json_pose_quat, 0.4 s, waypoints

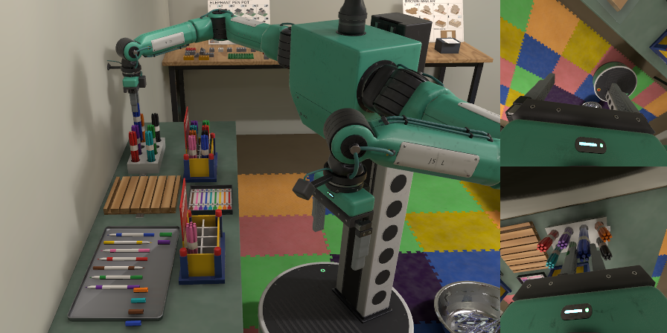R 528 -587 201, 0 0 -100, -40 -92 0, 25. L 436 515 321, 0 0 -100, 0 -100 0, 110. Base. Camera 879 1067 850, -39 -79 -48, -90 44 0
{"right": {"position": [0.528, -0.587, 0.201], "rotation": [0.001, 0.979, -0.205, 0.002], "gripper": 0.025}, "left": {"position": [0.436, 0.515, 0.321], "rotation": [0.000, 1.000, -0.001, -0.001], "gripper": 0.110}, "base": [0.000, 0.000, 0.000]}

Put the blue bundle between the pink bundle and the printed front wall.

{"right": {"position": [0.525, -0.558, 0.294], "rotation": [0.001, 0.979, -0.206, 0.001], "gripper": 0.000}, "left": {"rotation": [0.001, 1.000, -0.001, -0.001]}}
